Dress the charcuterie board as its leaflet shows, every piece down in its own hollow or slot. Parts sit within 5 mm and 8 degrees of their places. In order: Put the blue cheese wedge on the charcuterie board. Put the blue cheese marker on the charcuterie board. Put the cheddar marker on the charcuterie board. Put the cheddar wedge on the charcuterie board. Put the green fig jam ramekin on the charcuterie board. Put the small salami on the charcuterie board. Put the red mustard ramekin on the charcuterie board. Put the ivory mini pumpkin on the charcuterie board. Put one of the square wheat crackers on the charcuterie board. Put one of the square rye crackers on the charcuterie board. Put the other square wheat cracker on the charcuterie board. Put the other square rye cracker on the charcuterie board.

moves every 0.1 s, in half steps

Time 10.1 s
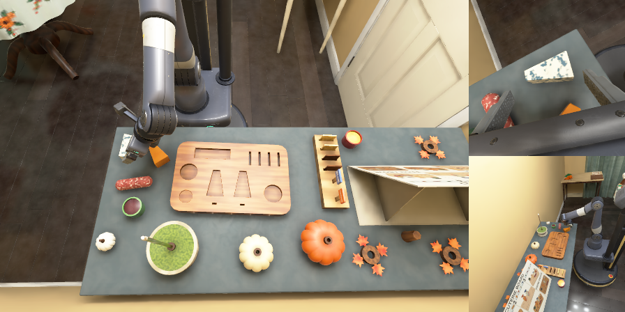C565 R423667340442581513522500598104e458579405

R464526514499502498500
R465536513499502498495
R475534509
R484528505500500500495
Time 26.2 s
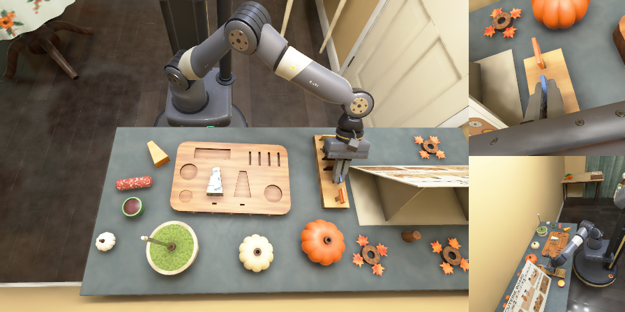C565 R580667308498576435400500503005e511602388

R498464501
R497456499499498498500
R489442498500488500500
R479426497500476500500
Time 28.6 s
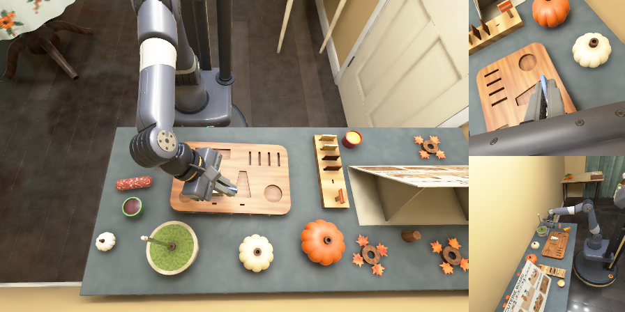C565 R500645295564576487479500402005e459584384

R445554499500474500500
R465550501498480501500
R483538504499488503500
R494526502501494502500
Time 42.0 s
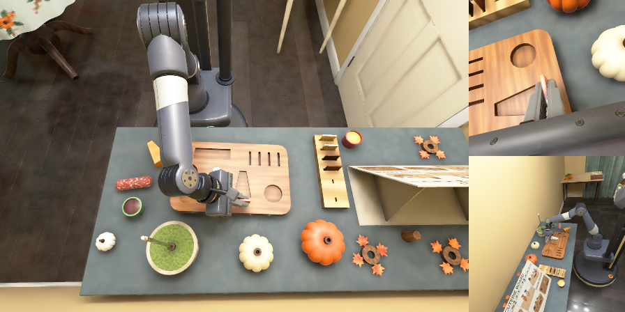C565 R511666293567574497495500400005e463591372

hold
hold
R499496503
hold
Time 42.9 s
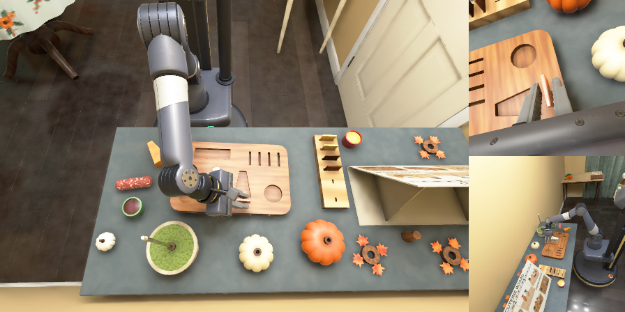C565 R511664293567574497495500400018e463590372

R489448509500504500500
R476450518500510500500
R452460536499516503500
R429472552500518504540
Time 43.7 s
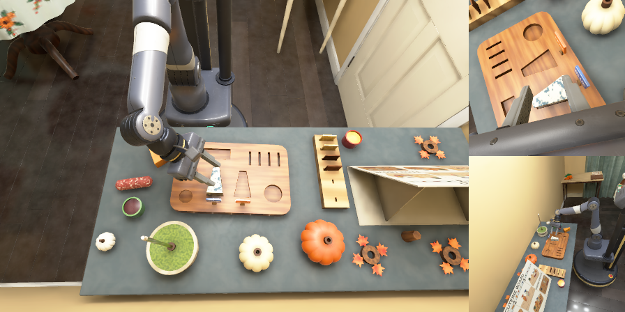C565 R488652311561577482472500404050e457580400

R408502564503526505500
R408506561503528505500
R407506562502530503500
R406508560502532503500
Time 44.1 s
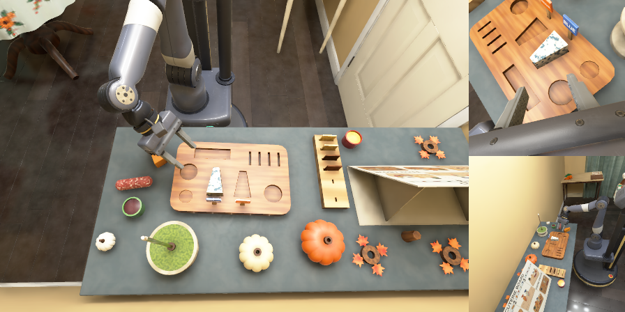C565 R468653325554579471453500412059e457578417

R406512560502534503500
R407516559502536503500
R406520557502536503500
R411526554502534503500
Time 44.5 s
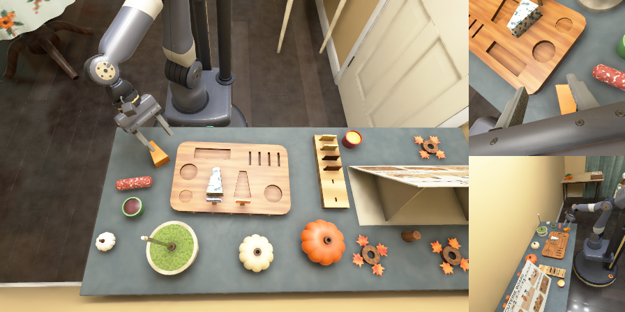C565 R449657337544580459431500427059e463578427

R424532544501528502500
R439536532501522502500
R463536512504516502500
R484530501503510501500
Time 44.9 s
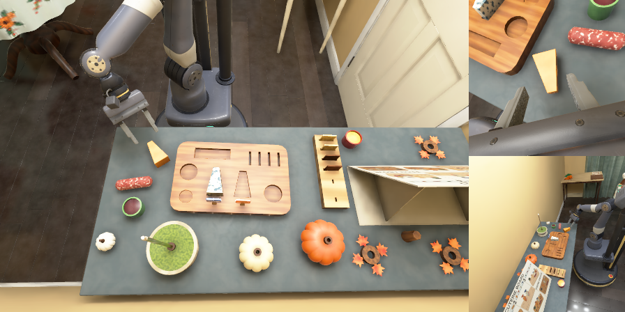C565 R436664344536580452420500440059e466579427

R495518496501506502500
hold
hold
hold
hold
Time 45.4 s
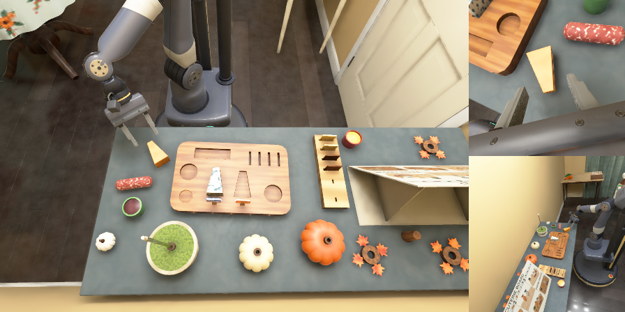C565 R436666344534581452418500443059e465578426

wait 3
R510508489
R519520478
R523532476
R520538480500500500495
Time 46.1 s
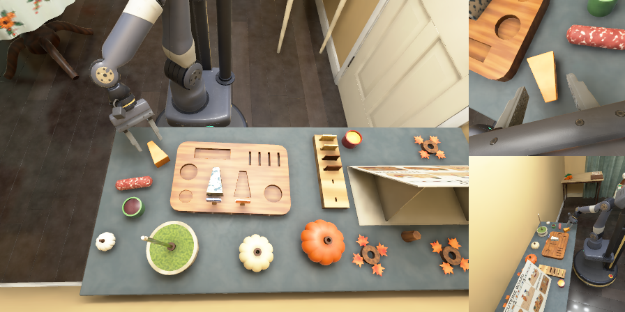C565 R439670340534581452418500443059e462578424

R515534483
R510528489499500498495
R504520495500500500495
R502514496500500500500
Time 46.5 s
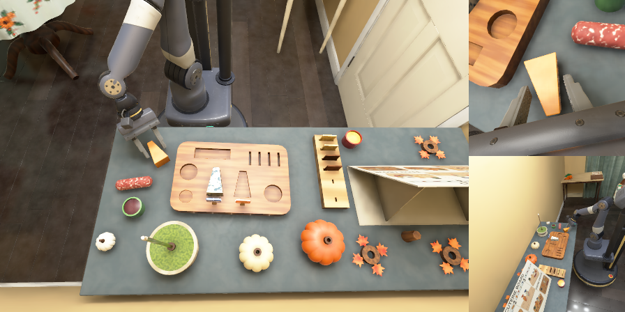C565 R441676338534581452418500443049e459578420

R501508497500500500497
hold
R500500500
R500500500500500500495
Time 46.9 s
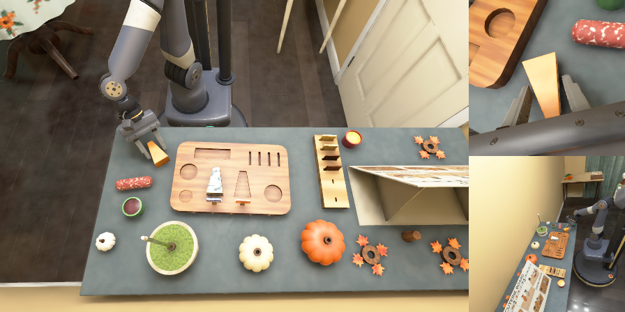C565 R441677337534581452418500443046e458578419

hold
R500500500500500500495
hold
R500500500500500500495
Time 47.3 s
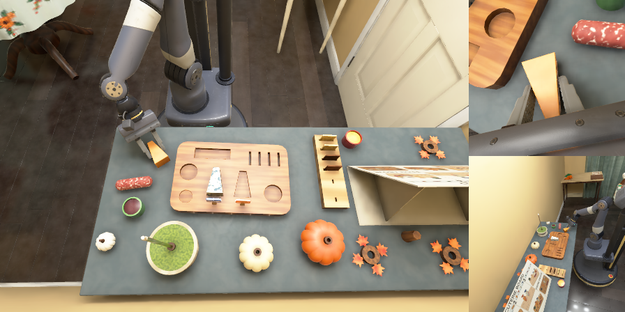C565 R442677337534581452418500443036e458578419

hold
R500500500500500500495
R500500500500500500504
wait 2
R502478499500502500500
R508456497500504500500
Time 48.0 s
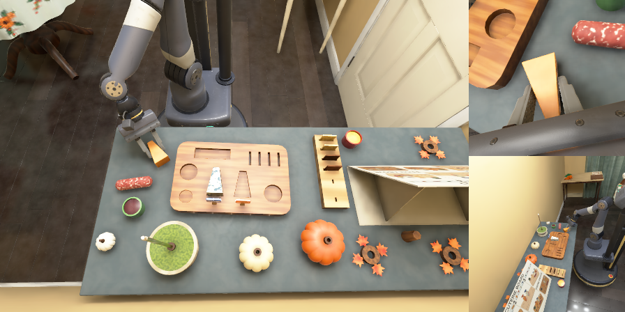C565 R442676337534581452418500443035e459578421

R527438487500508500500
R553430476499512498500
R573434465499514498500
R582446462499516498500
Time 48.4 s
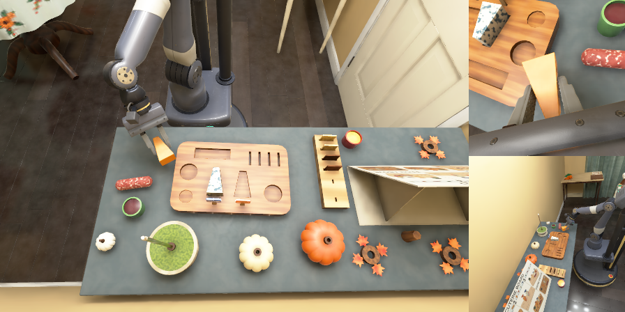C565 R452663332529581450413500450035e463579432

R586458460499518498500
R583468463499518498500
R580474466499518498500
R577478468499518498500
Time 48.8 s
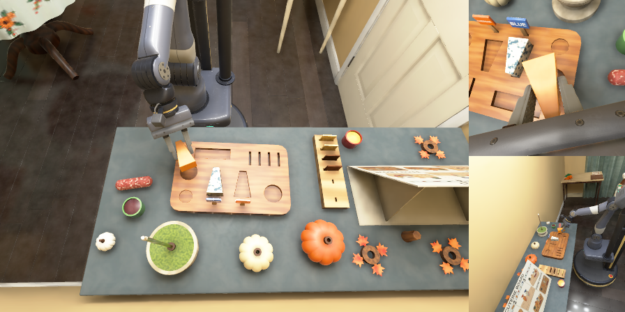C565 R469655324522581446407500462035e458579435

R573484470499518498500
R573488470499518498500
R572492471499518498500
R574494474499520498500
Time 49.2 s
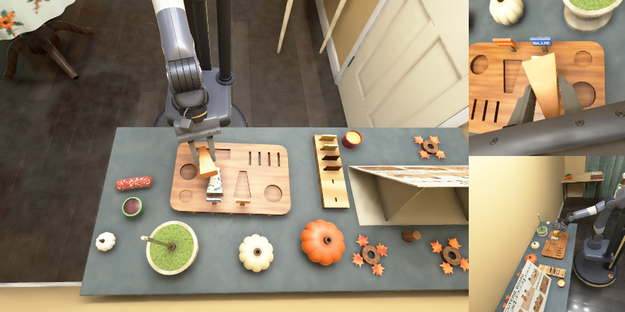C565 R485652318514581443403500475035e455578427

R578500474499524498500
R581508474501524497500
R582522476501524497500
R574534479500524500500
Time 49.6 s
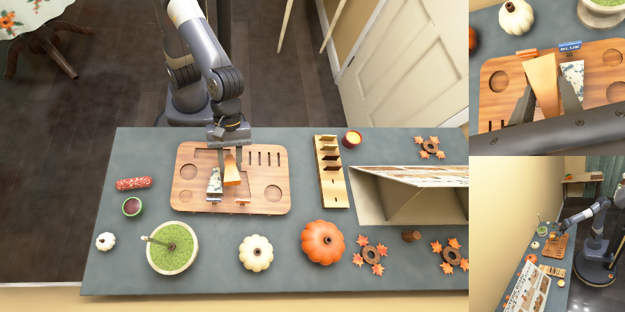C565 R502654312504581442400500493035e460578414

R554542484500520500500
R531546492499514498500
R511538498
R501526502
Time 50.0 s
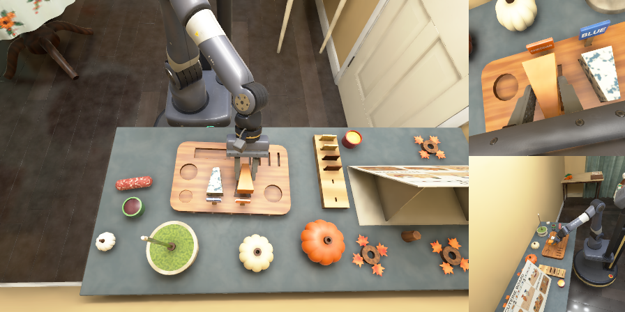C565 R510663309497581441400500504035e468579405

R498512501502502499500
hold
R498498501500500500500
hold
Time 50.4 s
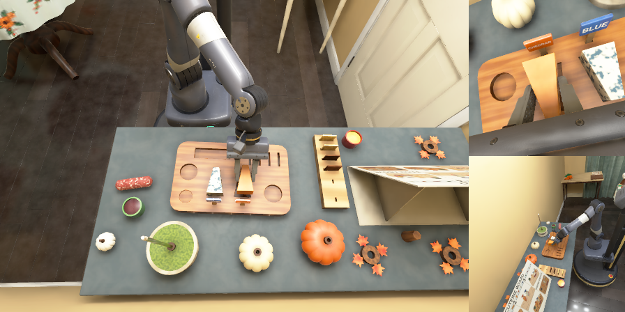C565 R510665309497581442400500505035e468580404

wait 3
R497498502
hold
R498498501
hold
hold
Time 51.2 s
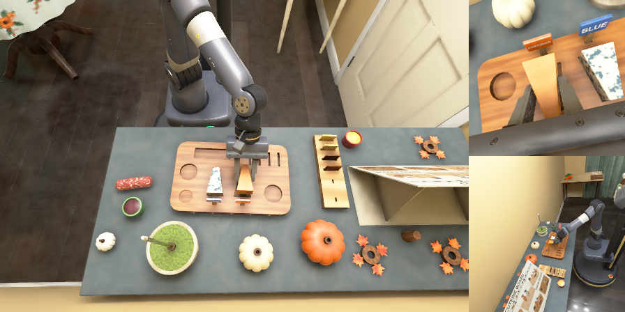C565 R510665310497581441400500505035e468579404

R496504500
R492510498500502500500
R493512497
R497512499
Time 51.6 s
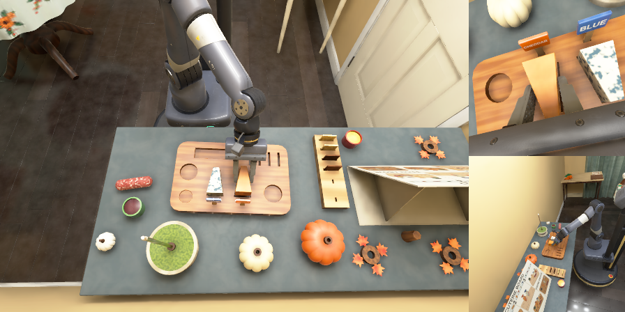C565 R509667309497581442400500506035e469580403

R498514501
R498514501
R498516501
R498516501
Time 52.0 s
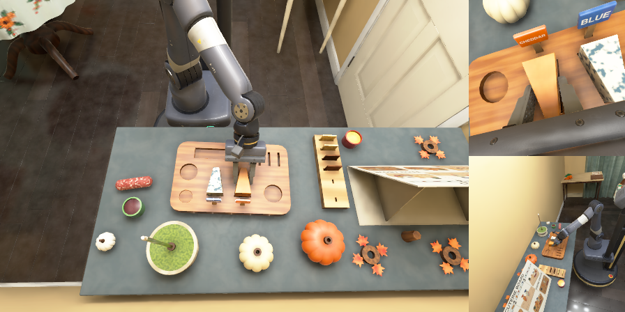C565 R509671309497581442400500505035e470580402

R498510501
hold
R498500501
hold
R498500501501500502515
hold
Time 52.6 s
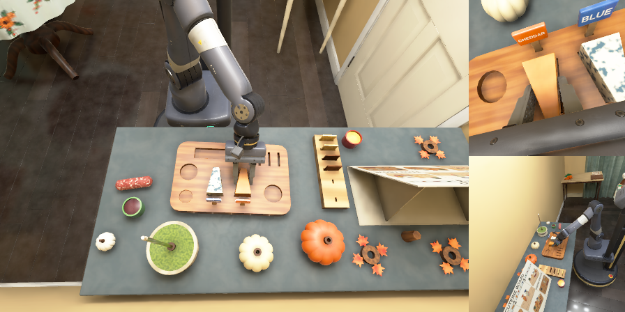C565 R509672309496581441400499505035e470580401

hold
hold
hold
hold
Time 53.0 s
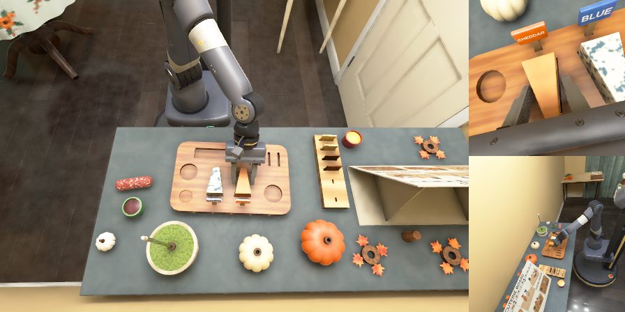C565 R509672309496581442400499505050e470580401

hold
hold
R500478500
R496458500
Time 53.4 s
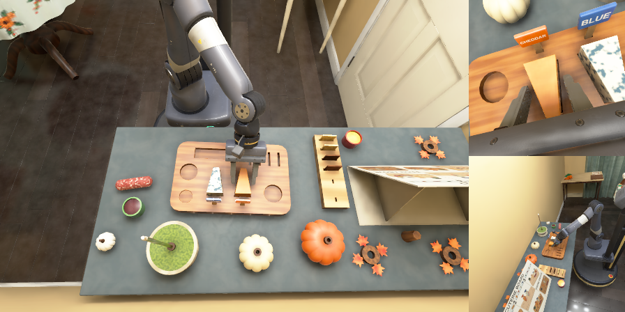C565 R509669309496581442400499505050e470580402

R479446501499498498500
R460446500499496498500
R430454497500494500500
R406466494501490502528
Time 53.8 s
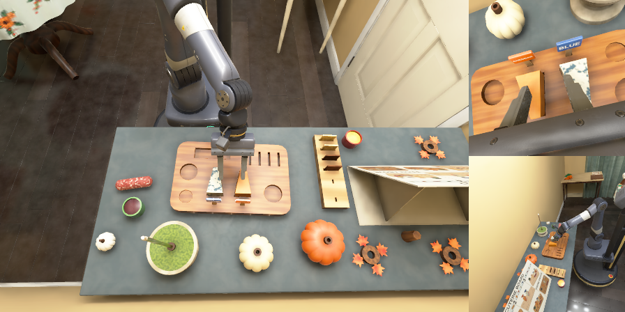C565 R498659309499581441400500501050e463578410

R393478492500490500500
R390486492500490500500
R389490490500490500500
R388494488500490500500
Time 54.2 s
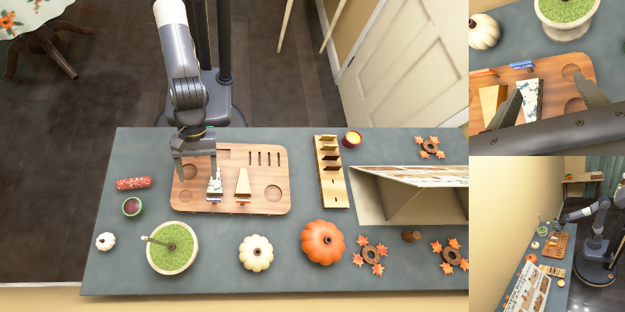C565 R475656307504581442400501493078e458578417

R388496488498492501500
R388498488497492502500
R388502488494494502500
R388508488493494500500
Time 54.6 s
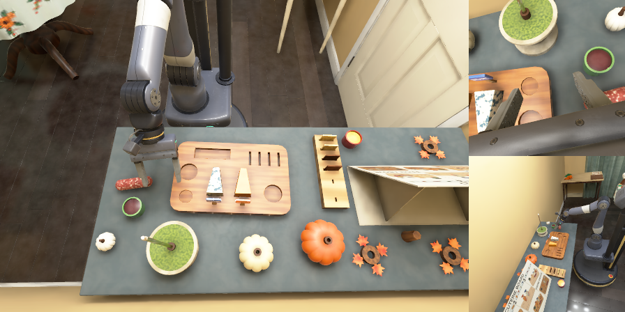C565 R451656305508579439401501488078e458578417

R391514489493494500500
R397518487493496500500
R415526486494496502500
R437534483494496502500
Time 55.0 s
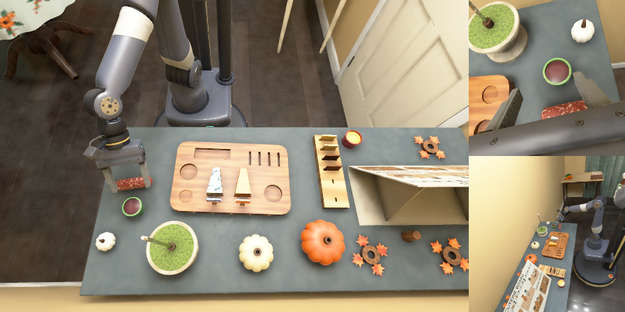C565 R431661302511576436401501484078e454578409

R465534482
R486528485
R499516491
R501504497
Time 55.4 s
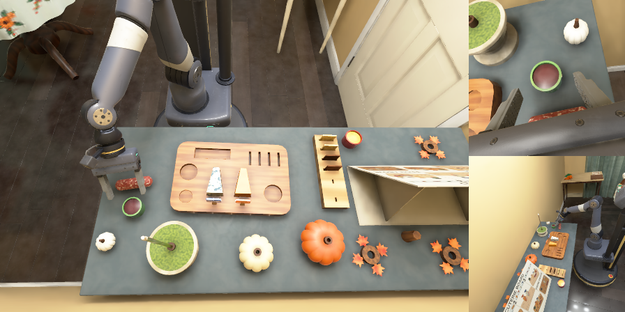C565 R428665299511575435401500483078e451579403

hold
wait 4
R503500501
hold
hold
